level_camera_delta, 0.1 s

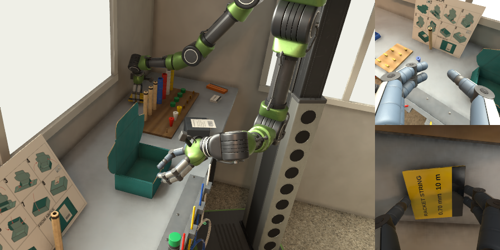R -201 898 1809, 0 100 0, -10 0 -99, 95, tips 0 -58 146, 12 55 147, -12 54 147. L -15 651 829, -80 59 -14, -17 1 99, 36, tips 0 27 145, 12 -26 146, -12 -26 147. Base. Camera 920, 4 51 86, 100 -9 0

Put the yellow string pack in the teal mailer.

R502444518501502501484t500509501i500492501m500491501 L500500500500500500501t500500500i500500500m500500500 B500500500
